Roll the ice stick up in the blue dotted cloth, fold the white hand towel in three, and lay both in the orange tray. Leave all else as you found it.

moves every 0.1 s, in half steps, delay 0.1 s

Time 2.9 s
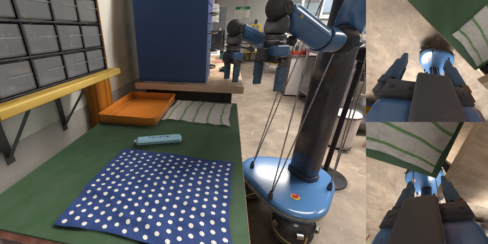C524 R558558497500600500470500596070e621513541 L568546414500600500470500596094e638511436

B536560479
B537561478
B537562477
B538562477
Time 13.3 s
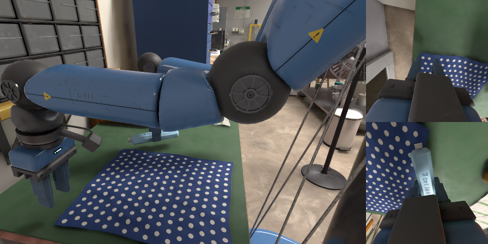C524 R476583399500600500460500592037e556532405 L435578330488599502522500597032e520516311

R475498406498440501500
R475498406498440501500
R475498406500442500500
R478498409500444500500
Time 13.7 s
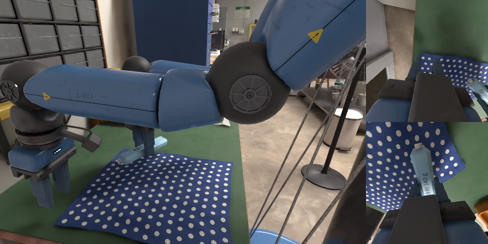C524 R471584378500600500423500564037e548529398 L435579330488599502522500597032e520516311

R479500415499448498500
R483512432497458499500
R487524451498468501500
R494534473498482501500
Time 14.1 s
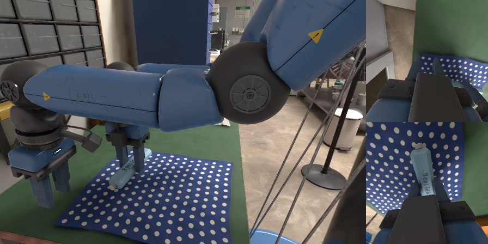C524 R466585360501600500405500530037e540524390 L435579329488599502522500597032e520516311

R498534489
R502522499500498500500
hold
hold
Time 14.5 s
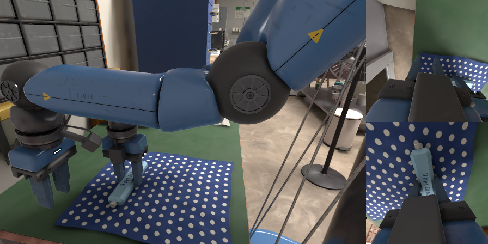C524 R465592356500600500402500522037e538522388 L435579330488599502522500597032e520516311

hold
R500500500500502500523
hold
R501500502500500500500
hold
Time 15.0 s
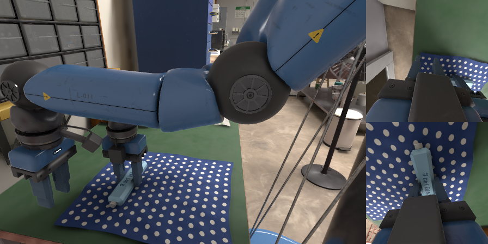C524 R465592356500600500403500523037e538522388 L435579330488599503522500597032e520516311

hold
hold
R500496500
R500478500
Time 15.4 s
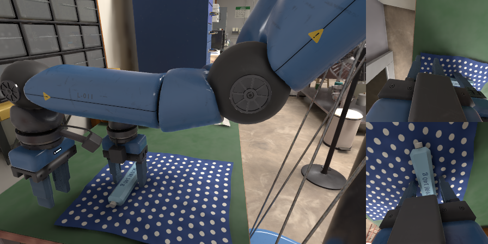C524 R466592356500600500403500522060e538522388 L435579330488599502522500597032e520516311

R500460500500502500472
R499444506500508500500
R497438514498516501500
R489458527499530503500
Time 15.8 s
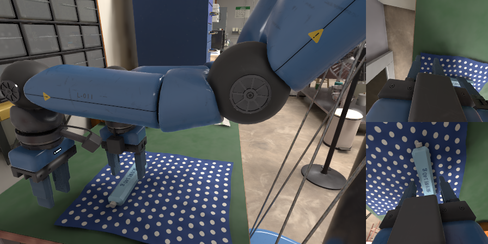C524 R465584357500600500403500525055e539523388 L435579330488599503522500597032e520516311

R481486537499544503500
R476498543498554504500
R475500546496556505500
R476500547498556504500
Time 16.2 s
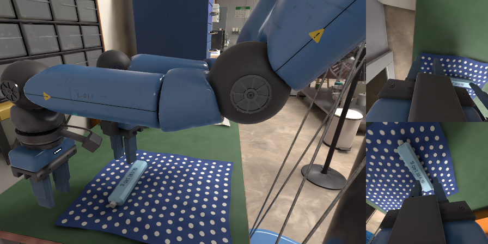C524 R462578364497600499415498553032e538523391 L435578330488599503522500597032e520516311

R476500547498556504500
R475498546498556504500
R475498546498558504500
R475498546498558504500
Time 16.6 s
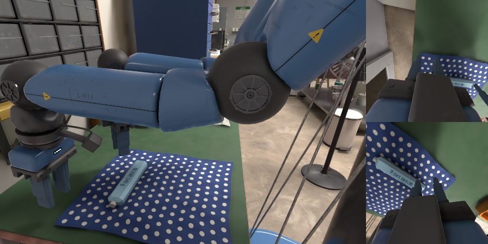C524 R456579374494600499446498584032e537523395 L435578330488599503522500597032e520516311

R478500546498556504500
R478500546499556506500
R477500544499556506500
R478498539498548504500
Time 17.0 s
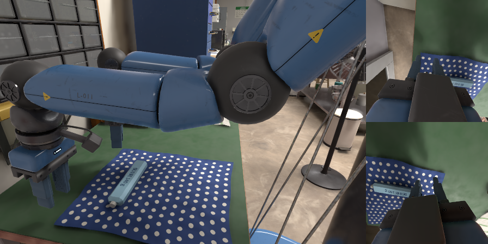C524 R450579386490600501492498600032e534522399 L435579330488599502522500597032e520516311

R482498534498540504500
R488500525499530503500
R493500514498520501500
R497498507
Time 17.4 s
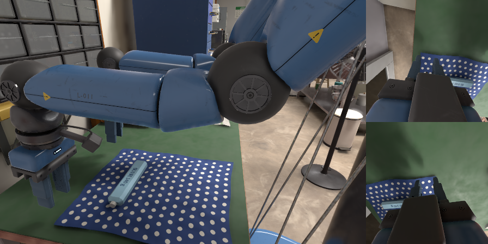C524 R446579392489599502520500598032e532521401 L435579330488599502522500597032e520516311

hold
hold
hold
R504520499499500496500 L495520503499500496500
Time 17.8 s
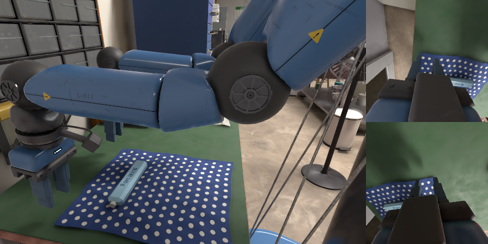C524 R446578393488599502522500598032e532521401 L435578330488599502522500597032e520516311

R506542501499500491500 L493542507498500489500
R504554502499500491500 L491552508498500489500
R504556502499500491500 L493554507497500492500
R506548501 L498546504499500496500
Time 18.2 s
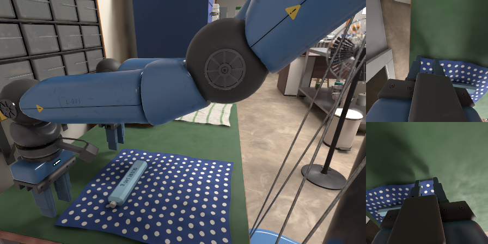C524 R447588393495600501522500598032e530519401 L433588331495600501522500597032e513510313

R503532501499500498500 L501534502
R503516501 L502518499
R503508501
hold
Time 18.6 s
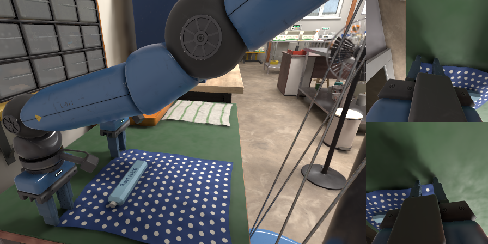C524 R448593393496600501522500598032e527517401 L433593331496600501522500597032e507503315

hold
R501508497500500500492 L501510502499500498492
R499508496500500500490 L502510503500500500490
R498508494500500500490 L503510505500500500490
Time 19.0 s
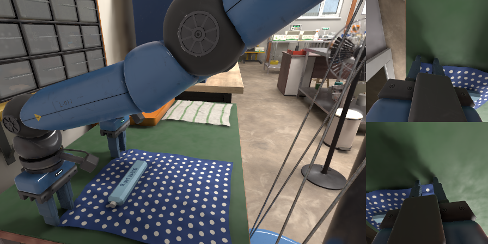C524 R448593393496600501522500598032e527517401 L433593332496600501522500597032e506502315

R498508494 L504510507
R498508494502500499490 L504510507500500500490
R498508494502500499490 L503510505500500500490
R498508494500500500490 L503510505499500498491
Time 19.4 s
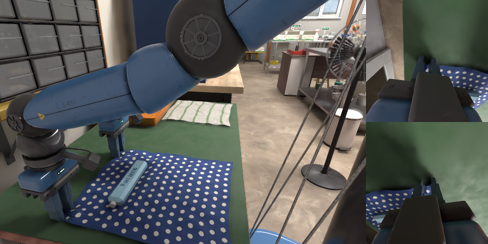C524 R447593392496600501522500597022e526517400 L434593333496600501522500597012e507503315

R500508493500500500490 L503510505499500498494
R500508493 L503510505
R500508493 L503510505500500500495
hold
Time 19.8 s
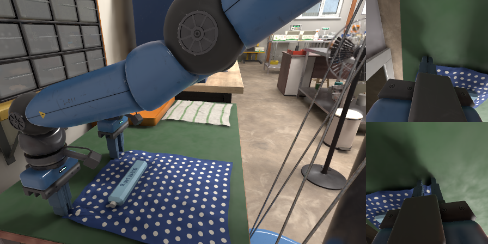C524 R447593391496600501522500597022e526517400 L434593334496600501522500598002e507502316

R499508498500500500492
R500508500500500500494
hold
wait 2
R507500500503500505500 L507500500502500506500
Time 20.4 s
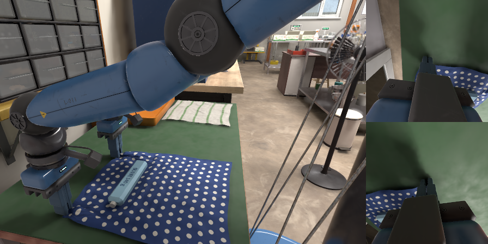C524 R447593390496600501522500597007e526516400 L434593334496600501522500597001e507502316

R512490499504500509500 L512492497502500511500
R518478498503500515500 L519480492504500514500
R525468498504500521500 L523468492506500520500
R531464496506500523500 L532464491506500523500
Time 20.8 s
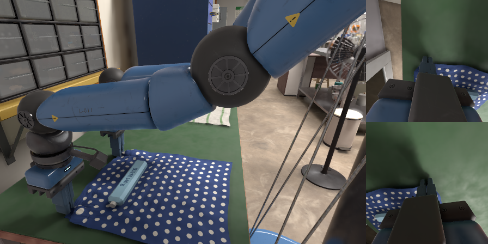C524 R449590390487599503523500597007e538524400 L436590333488599503522500597001e522518312

R533462495507500524500 L534462489505500526500
R543466493508500530500 L543466488507500532500
R560468489509500539500 L557468484509500539500
R568478486512500543500 L567478482509500542500
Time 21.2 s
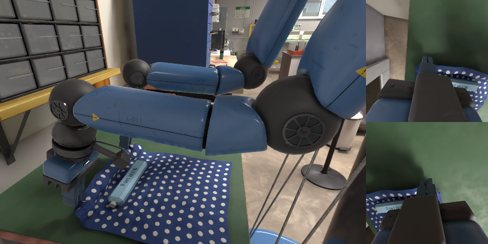C524 R456583389470595507523500597007e552531401 L443583332470595507522500597001e538528308

R568492486511500541500 L570490482509500542500
R560510489508500538500 L562508485509500539500
R551524490508500533500 L550524486508500533500
R540530492508498526500 L540528488506500527500
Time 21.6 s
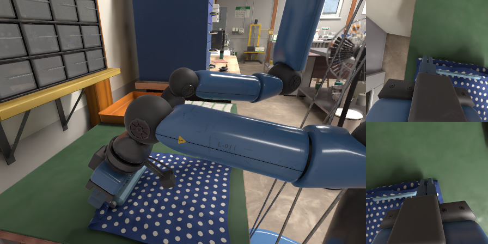C524 R470581386443581513523500597007e579536406 L457581328443581514522500597001e568535301

R532526493506498520500 L532524491504498521500
R519518497504500514500 L520514494502498513500
R510508501 L509504496500500507500
hold
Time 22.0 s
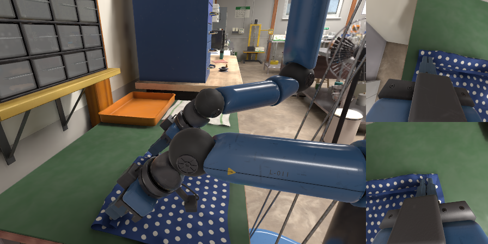C524 R477586384430570516522500598007e589535411 L464586327430570516522500598001e582536297

R501502502500500500500
hold
R501502502502500499513 L501500497500500500519
R502500503
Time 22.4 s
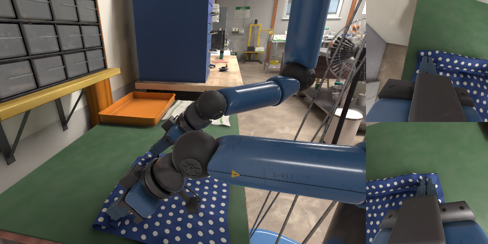C524 R477586384430569515522500598007e590535411 L464586327430569516522499597001e582536297

R504498502 L505498497
R506498501500502500500 L505496497
R506498501 L505496497
R504496499 L506496498
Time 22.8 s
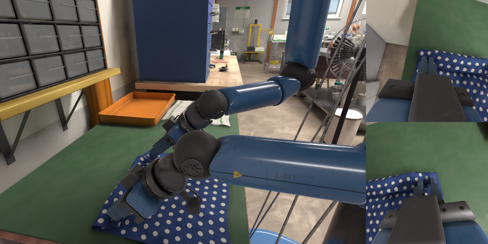C524 R478586384430569516522500598020e590535411 L465586327430569517522499597012e583535297

R506496498 L506496498
R518492495501500497500 L519492497499500498500
R537488490501500497512 L538486492498500497512
R562486485497500488500 L562484485497500488500
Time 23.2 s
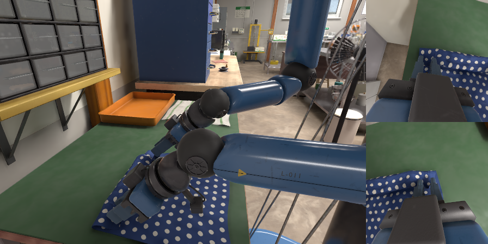C524 R480585384430570516522500597020e591535412 L467585326430570516522500597020e585535297

R584486482493500476500 L585484479495500474500
R602486480492500462500 L600488474492500462500
R610490477489500452500 L607492469488500453500
R613492475488500446500 L610492467487500448500
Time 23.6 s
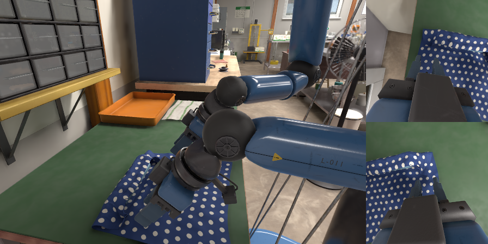C524 R498582380443581513522500597032e597534417 L485582322444582513522500597032e595533294

R616494475488500446500 L612492466488500446500
R610492477487500448500 L607494469489500447500
R602492480489500452500 L599492472489500452500
R581494484491500461500 L579494478491500461500
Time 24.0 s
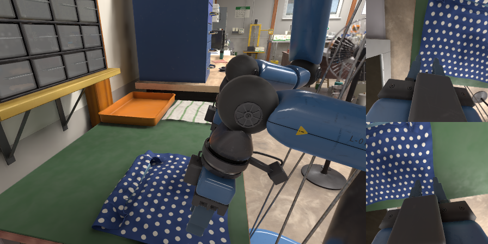C524 R525580374482598504522500598032e599533420 L511580314483598504522500597032e599533294

R557496488494500473500 L555496485494500473500
R530498494496500483500 L530498492496500486500
R511500498 L512500497498500494500
hold
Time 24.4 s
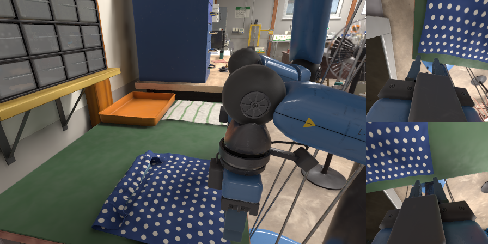C524 R536579373500600500522500598032e599533420 L522579311499600500522500597032e599532294

hold
hold
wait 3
R500502500
hold
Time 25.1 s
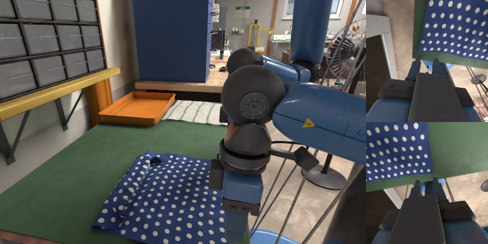C524 R536579373500600500522500598032e599533420 L522579311500600500522500597032e599533294

R500500500
hold
R500506500 L500506500
R501524497 L501524497
R502542496 L501542494
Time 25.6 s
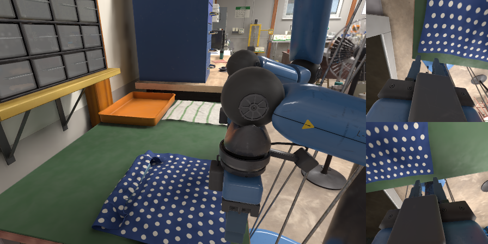C524 R536580372500600500522500598032e599533420 L522580311500600500522500597032e599532294

R501552497 L501552494
R501552497 L502552496
R501544497 L502544499
R502530499500500500492 L500532500500500500492
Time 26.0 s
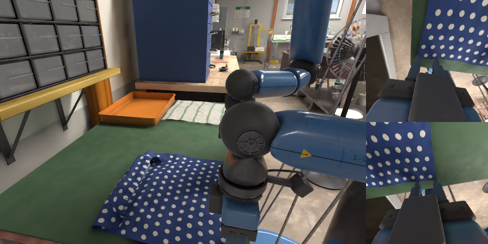C524 R536592372500600500522500598032e599533420 L522591310500600500522500597032e600532294

R501514497 L499516503
R499510496500500500490 L503510505500500500490
R498510494500500500490 L502508506
R499510496501500497490 L502508506501500497490
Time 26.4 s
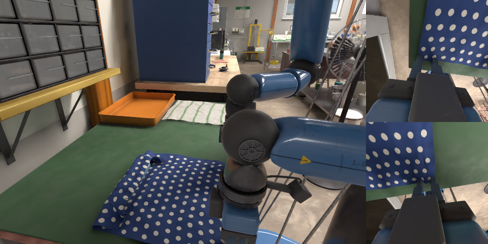C524 R536593371499600500522500597018e599533420 L522593311499600500522500597022e600532293

R499510496501500497491 L502508506499500498490
R499510496499500498494 L503508505499500498491
R499510496499500498495 L502508503501500497494
R499510496 L502508503
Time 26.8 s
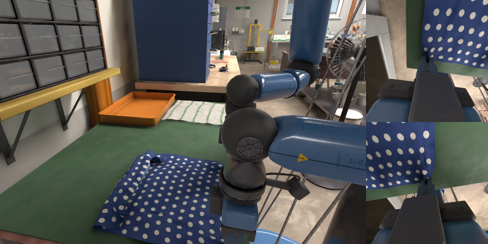C524 R536593369499600500522500598002e598533420 L522593313499600500522500597005e600532293

R499510496 L503510505
R499510496 L502510506
R498510497
hold
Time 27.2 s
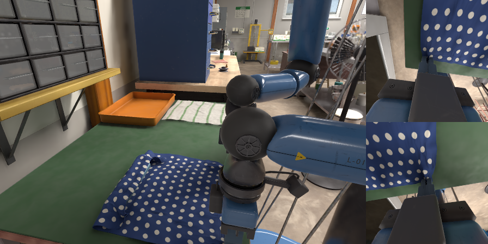C524 R535593369499600500522500597002e597534419 L523593313499600500522500598005e600532292

hold
R488492503501500502500 L489492502500500500500
R476472507502500503500 L476472504502500503500
R459444511502500506500 L457442507503500508495
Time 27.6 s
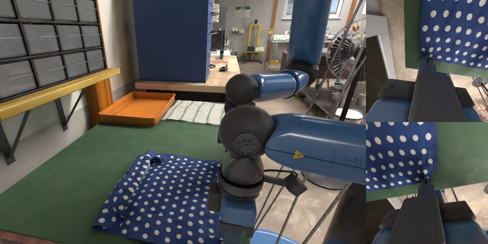C524 R534592369498600501522500597002e597534419 L521592314499600500522500598003e599532293

R448424516501500509500 L446422509502500511500
R442418517502500511500 L440418511502500511500
R436420519503500512500 L434422513502500511500
R426428518504500514500 L425428514502500513500
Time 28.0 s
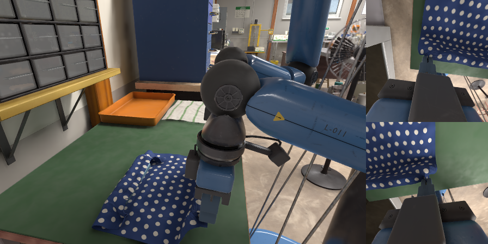C524 R522575372491600502522500597002e593535414 L509575316491600502522500597002e591534295

R420434520506500516500 L419434516503500515500
R417438519506500516500 L416438518503500515500
R417440519504500514500 L415440521503500515500
R416440522503500515500 L417442519503500515500
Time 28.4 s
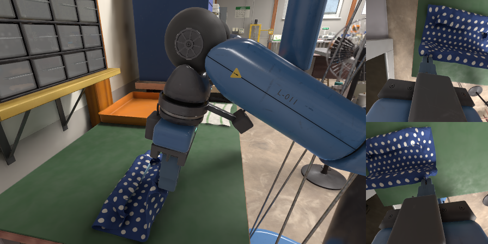C524 R502559377479598505522500598002e579536405 L489559320479598505522500597002e571536300

R413444522504500517500 L414444519503500515500
R411454521504500514500 L410452520504498514500
R407466523504502509500 L405464520503498512500
R403484524503502508500 L402484522
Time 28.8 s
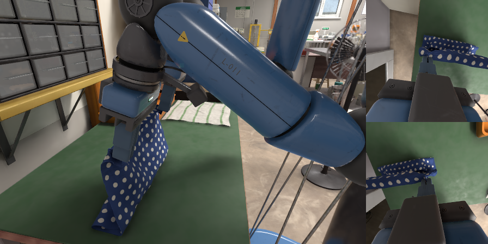C524 R485549381470595506522500598002e569535402 L472549324470595507522500598002e558534303

R402504522 L402504522
R405520523500500500500 L402520522
R406528525501500497500 L405530520499500498500
R409536522499500496500 L410536520
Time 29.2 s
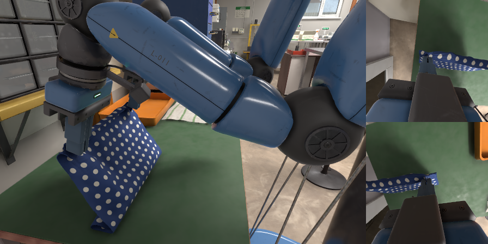C524 R461552387470595507522500598002e549529399 L448552330470595507522500598002e537527308

R417544519499500496500 L414542519498500497500
R435558514498500494500 L432558514498500494500
R456574510497500492500 L456574510497500492500
R479584504497500492500 L481584503499500491500
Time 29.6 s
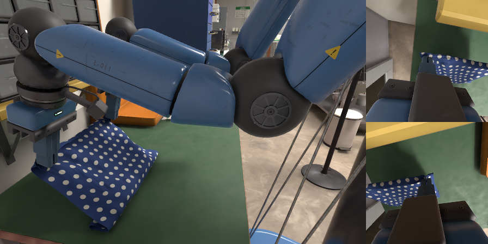C524 R445564390475597506522500598002e538524399 L432564333475597506522500597002e524519311

R494586502499502491500 L494586499499500491500
R500586500498502489500 L499588498498500489500
R502584499496500491500 L501586497496498491500
R503574501497500492500 L499574498497498492500
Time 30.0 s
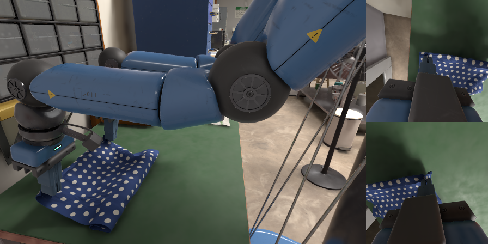C524 R444580390481598505522500598002e535522399 L431580333482598505523499597002e520516312

R503558501498500494500 L502558499498500494500
R504532499499500496500 L503532498
R504512499 L505512497499500498500
hold
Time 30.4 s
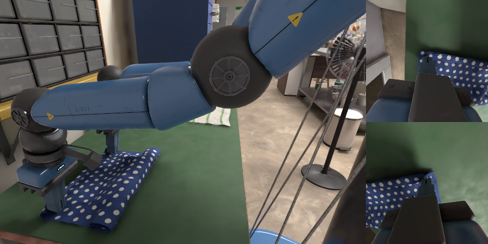C524 R444590390485599503522500598002e531520400 L431590334485599504522500597002e515512313

R504502499
R503502498500502500523 L502502499500500500523
R503500498 L502500499
R504498499 L501498497
